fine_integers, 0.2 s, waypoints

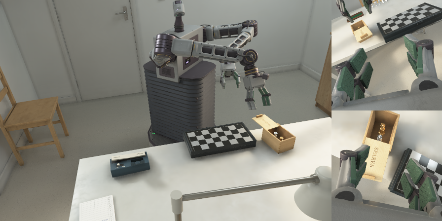R 712 -367 164, 43 -29 -85, -57 -82 0, 70. L 494 -199 152, 53 -76 -38, -82 -57 0, 70. Camera 1016 -1469 831, -53 66 -53, 81 58 -8
71222,-36688,16381,27501,-8576,7742,7013,49367,-19914,15249,19896,-10474,13403,7021

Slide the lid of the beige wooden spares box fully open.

71188,-37587,17585,27476,-8563,7730,7014,49378,-19906,15240,19899,-10470,13399,7022
